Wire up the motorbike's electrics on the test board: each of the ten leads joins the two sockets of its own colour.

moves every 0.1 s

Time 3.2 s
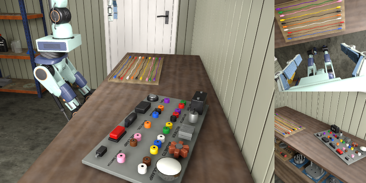C524 R465537593500600499491499400138e386446626

hold
R500503500
R500509500e500509500
R500518500e500518500
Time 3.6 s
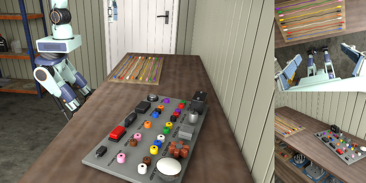C524 R465540593500600499491499400138e386447626

R500524500e500522500
R500525500e501521500
R500523500e501520500
R500519500e500520500
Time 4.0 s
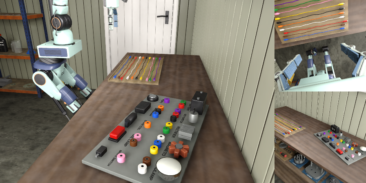C524 R465551593500600499491499400138e387456626

R500516500e499520500
R500511500e498518500
hold
hold
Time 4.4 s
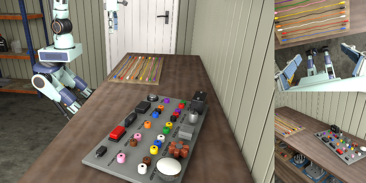C524 R465554593500600499491499400138e386463626

hold
hold
hold
hold
B500498500
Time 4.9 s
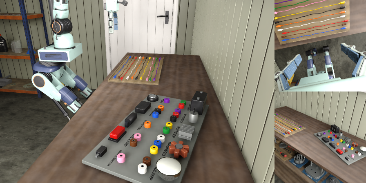C524 R465554593500600499491499400138e386463626

B501494500
B502491500
B502488500
B502485500
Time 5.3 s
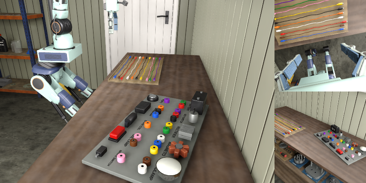C524 R465554589500600499491499400138e386463623

B503482500
B504480500
B504477500
B504474500
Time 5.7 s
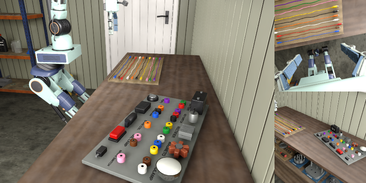C524 R466554579500600499491499400138e387463614

B505472500
B506471500
B506469500
B506466500
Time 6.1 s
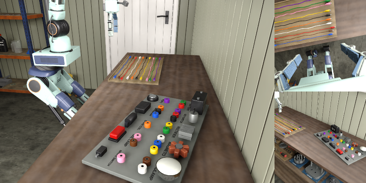C524 R467554566500600499491499400138e388463601

B506465500
B506463500
B506463500
B506462500
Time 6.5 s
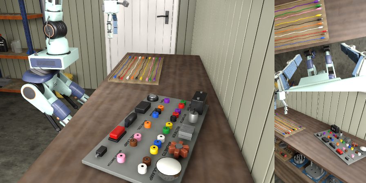C524 R469554550500600499491499400138e389463585

B507461501
B507460501
B507461500
B507461500
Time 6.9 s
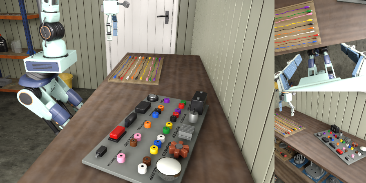C524 R470554532500600499491499400138e391463568

B507461500
B507461500
B506463500
B506464500
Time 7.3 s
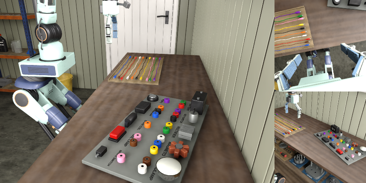C524 R472555516500600499491499400138e392463551

B506465500
B506466500
B505468500
B505470500
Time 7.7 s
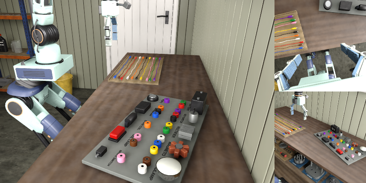C524 R473555502500600499491499400138e394463535

B505473500
B505475500
B504477500
B503479500
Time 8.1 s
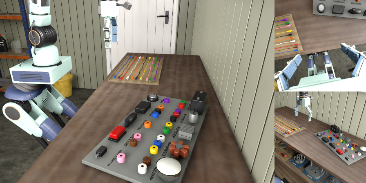C524 R474555490500600499491499400138e395463524

B503482500
B503485500
B502488500
B501491500
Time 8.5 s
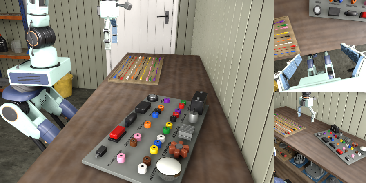C524 R474555484500600499491499400138e395463517

B501494500
hold
hold
hold
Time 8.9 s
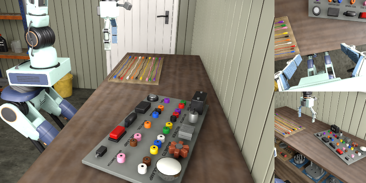C524 R474554483500600499491499400138e395463516

hold
R501501503500498501460
R502503507500496502460
R503506513500492504460
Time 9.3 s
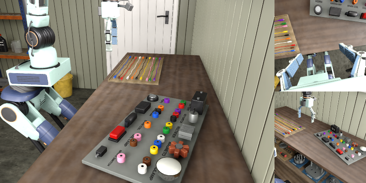C524 R475555485498600499495499400124e396463516

R504508519500488506460
R507511526500485509460
R508514531499482511460
R509516535498480511460
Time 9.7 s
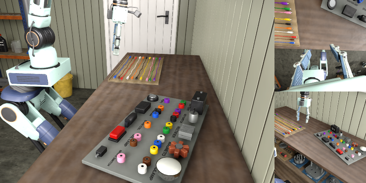C524 R478561497484599496520499402067e405465515

R509516537498479511460
R509516537497479511460
R509516537496479510470
R508516538495479510500
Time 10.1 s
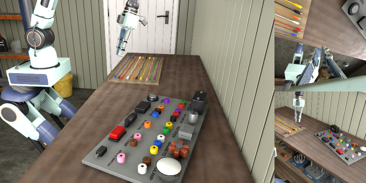C524 R482568513472594483550500413016e418470518

R509516538494478510500
R509516538493479509500
R509517539493479508500
R508517539492479507500
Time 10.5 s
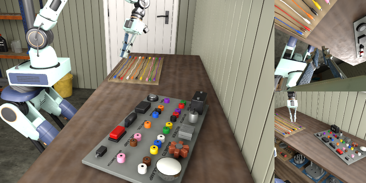C524 R485574528467588466572500431016e432478526

R508518539491479507500
R507521539491479506500
R507524538491479505500
R506527537490480504500
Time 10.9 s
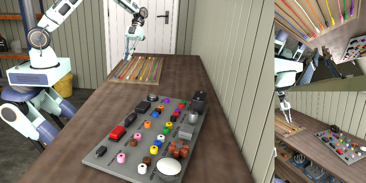C524 R489584547475577442592500460016e442488541

R506530535490481504500
R505528529492485503500
R503524522495488501500
R502517514497492500500
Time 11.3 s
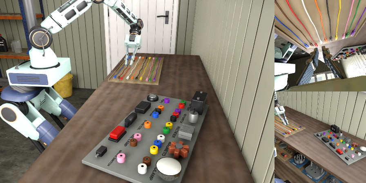C524 R491596559486569429598500481016e447501555

R501511509498495500500
R501505504
R500502501500499500500
hold
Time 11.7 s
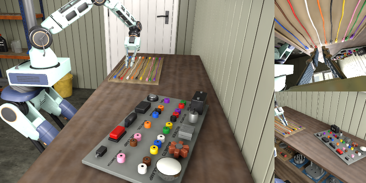C524 R491598561488568428599500484016e447503558

hold
R500501497
R499502493
R499505487501500500500
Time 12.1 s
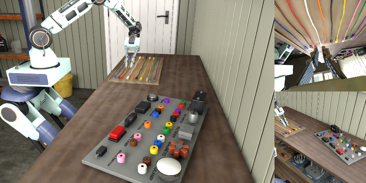C524 R491599559488568428599500484016e447503558

R498507482
R497509477502501499500
R497510477
R498511482
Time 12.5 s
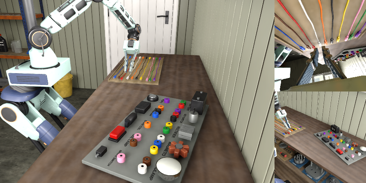C524 R490603549488570429599499483016e447499553

R498512490
R499510495
R500509499
R500508500
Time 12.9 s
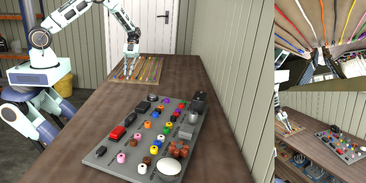C524 R489607547488570429599500483016e448501552

R500506500
R500503500501500500500
hold
hold
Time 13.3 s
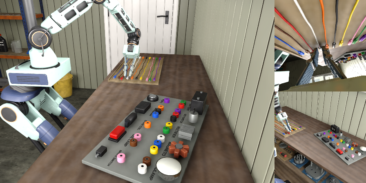C524 R489608547488570430599500483016e449501552

R500500500500500500484
hold
hold
hold
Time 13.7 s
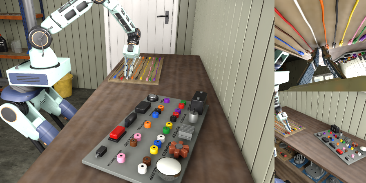C524 R489608547488570430599500483011e449501552

hold
hold
R500499500
R500495499501500500500
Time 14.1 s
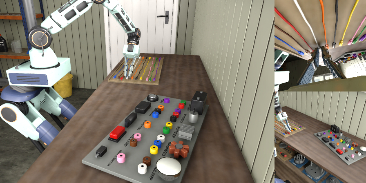C524 R489608547488570430599500483010e449501552

R500488498502500500500
R498478493505501499500
R496470487507502499500
R492466474509506498500
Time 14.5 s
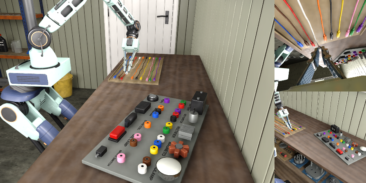C524 R488598543488576436598500481010e444492546

R489468463511510498500
R486473452512513497500
R484480447512515497500
R483487444512515496500
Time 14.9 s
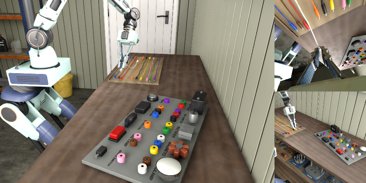C524 R482587522482587455593500462010e430477528

R484493443512515495500
R484495442511515494500
R484496442511515494500
R484496442510514493500
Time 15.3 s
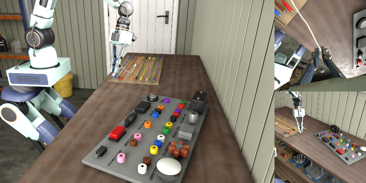C524 R475585496482595475582501443010e416469516

R485497441510514492500
R485497441510515492500
R487497441509515491500
R487497440508515490500
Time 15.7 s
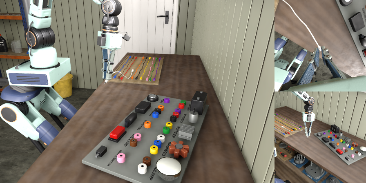C524 R468584470491599493567501426010e408467508

R487497440507515490500
R490498440507515490500
R495498441507515489500
R503499444506515488500
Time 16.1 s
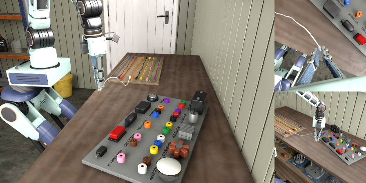C524 R465583447505600504551501414010e406469497

R512499446505516487500
R523500451505515487500
R532500456504515487500e506518467
R541501462503514488500e508519470
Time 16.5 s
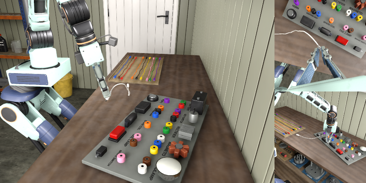C524 R476583423527596509528501404010e409476482

R545501467502514488500
R548501471501514488500
R549501471501513488500
R550502472501513488500
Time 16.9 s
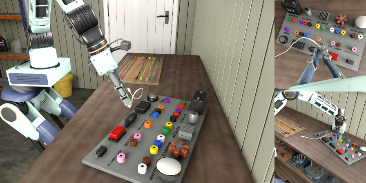C524 R496583410544590505509501400010e415485471

R549503473500514487500
R546505475499515487500
R542508477499515486500
R532513484498514487500
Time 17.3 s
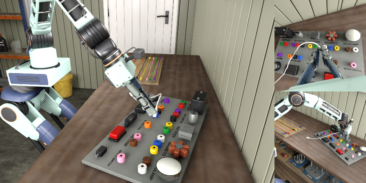C524 R514586398560580494488501401010e420494465

R519516490497513489500
R511517496498510492500
R507517500499505495500
R504514501
